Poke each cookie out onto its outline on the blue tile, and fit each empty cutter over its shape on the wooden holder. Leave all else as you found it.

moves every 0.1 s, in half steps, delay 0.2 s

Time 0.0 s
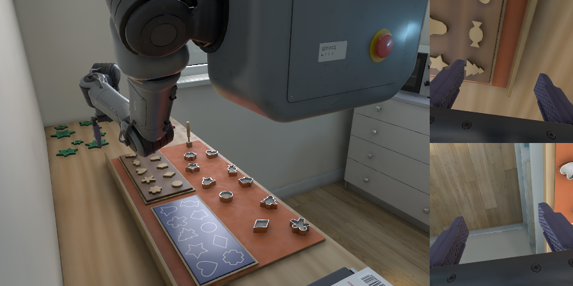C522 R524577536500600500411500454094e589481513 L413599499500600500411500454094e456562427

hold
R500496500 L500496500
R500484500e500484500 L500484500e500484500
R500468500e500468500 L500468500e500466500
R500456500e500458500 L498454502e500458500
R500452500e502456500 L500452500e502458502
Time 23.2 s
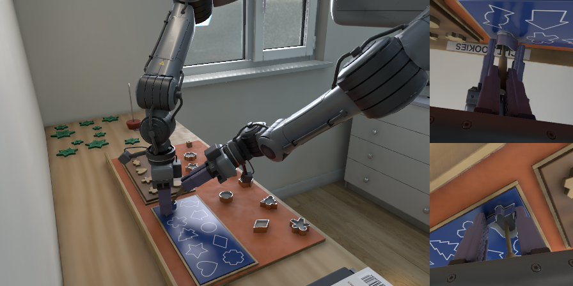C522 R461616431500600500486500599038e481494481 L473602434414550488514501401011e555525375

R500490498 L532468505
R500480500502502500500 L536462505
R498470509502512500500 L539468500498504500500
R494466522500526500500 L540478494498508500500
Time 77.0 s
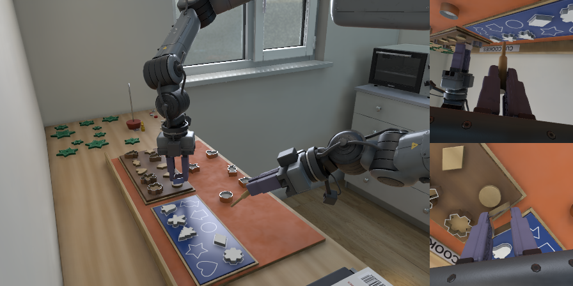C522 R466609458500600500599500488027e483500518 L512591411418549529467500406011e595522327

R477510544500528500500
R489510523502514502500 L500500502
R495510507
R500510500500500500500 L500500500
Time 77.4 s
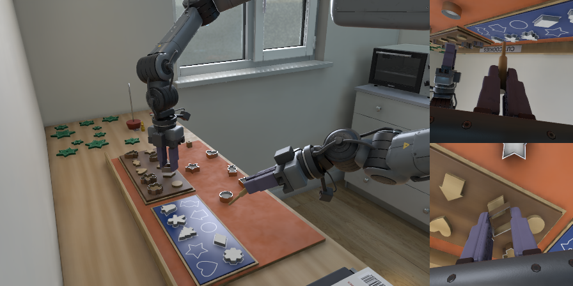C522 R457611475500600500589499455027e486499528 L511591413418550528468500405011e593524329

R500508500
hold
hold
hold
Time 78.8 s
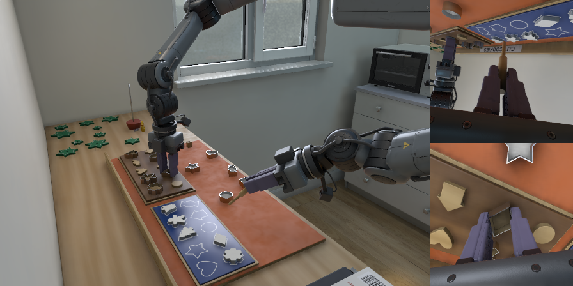C522 R457616476500600500588500453027e486501527 L511591413418550528468500405011e593524329

R500500500500500500524
hold
hold
hold
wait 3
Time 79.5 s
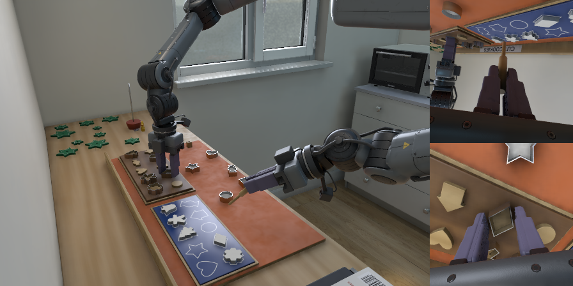C522 R457616476500600500588500453044e486501527 L511591413418550528468500405011e593524329

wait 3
R500484500
R504468499
R516468497500508500500
R538476494500520500500
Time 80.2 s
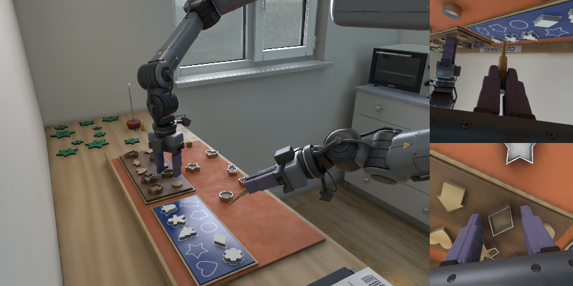C522 R457614475500600500588500453051e486501527 L511591413418550528468500405011e593524329

R575488486500538500500
R608496481500554500500e512508520
R628502477500562498500
R628500477500566498500
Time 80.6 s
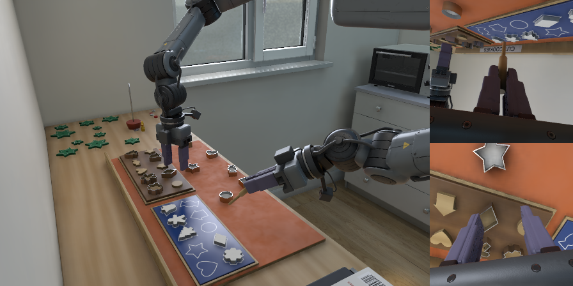C522 R466609474500600500580500440051e488500532 L511591413418549528468500405011e593524329

R628500477500566500500
R624502475500564500500
R608510481500556498500
R584516484500546498500
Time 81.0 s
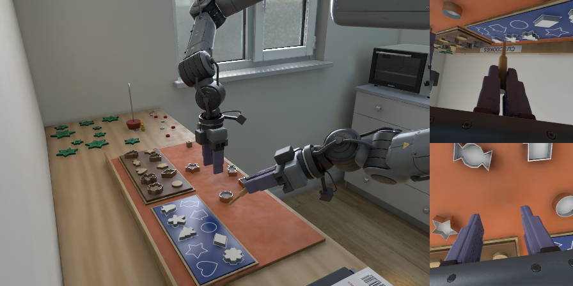C522 R494609468500600500542500409051e491505534 L511591413418550528468500405011e593524329

R553516491500528500500e504522481
R525514495500514500500e501512487
R508508498
R502504500
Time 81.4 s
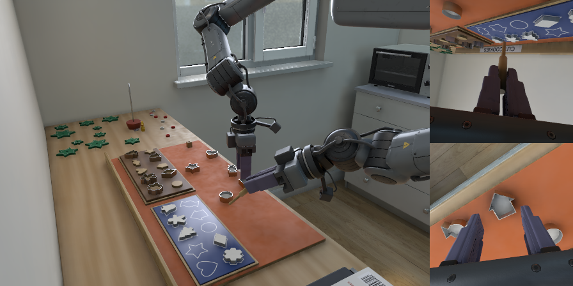C522 R513612465500600500509500400051e493512530 L511591413418550528468500405011e593524329

hold
hold
R500506502
R500514502
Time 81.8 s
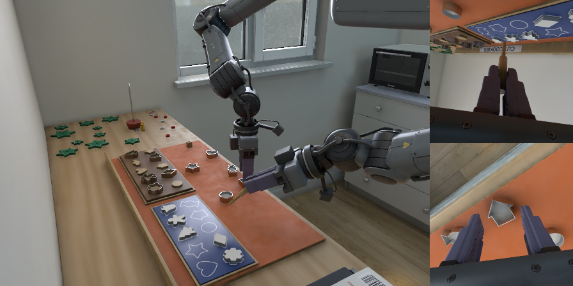C522 R515613465500600500507500400051e493513530 L511591413418550528468500405011e593524329

R500522502
R500524500
R500520500
R500512500
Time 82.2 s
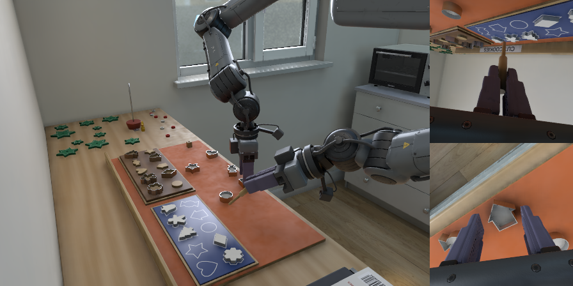C522 R515616465500600500507500400051e494514530 L511591413418550528468500405011e593524329

R500506500
hold
R500500500
hold
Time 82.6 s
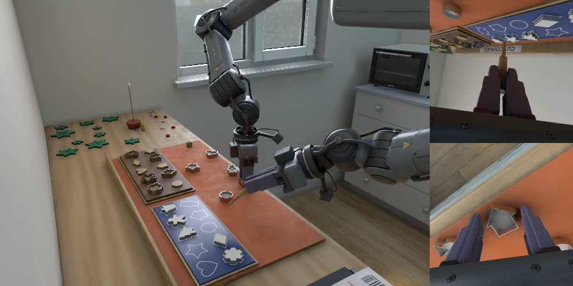C522 R515619465500600500507500400051e494516529 L511591413418550528468500405011e593524329

hold
hold
R500500500500500500460
R500500500500500500460
R500500500500500500460
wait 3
R500500500500500500460
R500500500500500500490
R500500500500500500490
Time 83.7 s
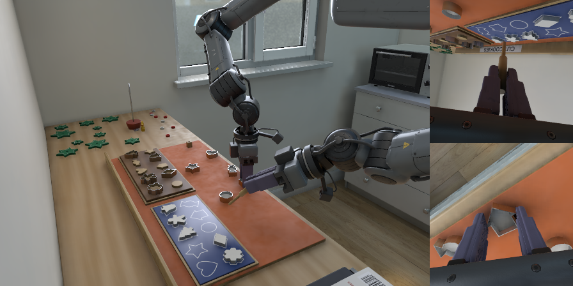C522 R515619465500600500507500400040e494516529 L511591413418550528468500405011e593524329

R500500500500500500490
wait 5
R500482500
R500466498
R495460495500490500500
R490462490500474500500
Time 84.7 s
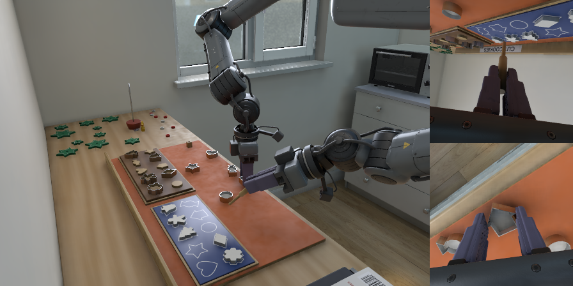C522 R515616465500600500507500400039e494515530 L511591413418550528468500405011e593524329

R481472478500446500500e480482474 L499500504500498500500
R474486467500422500500e477484460 L500500508500496500500
R467494462500412500500e478486456 L499500515500492500500
R467500462500410500500 L498502521500488500500
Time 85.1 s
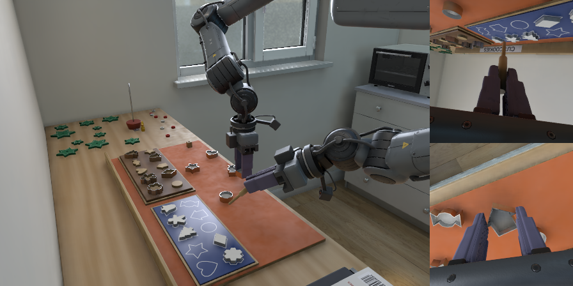C522 R511609461500600499537499407039e491511528 L511591414417550527469501405011e593524329

R467500462500408500500 L498502527500484500500e486532538
R469500462500408500500 L497502525500484500500e484532540
R467500462500408502500 L493502526500484500500e487532544
R467500462500408502500 L491502526500484500500e487532546
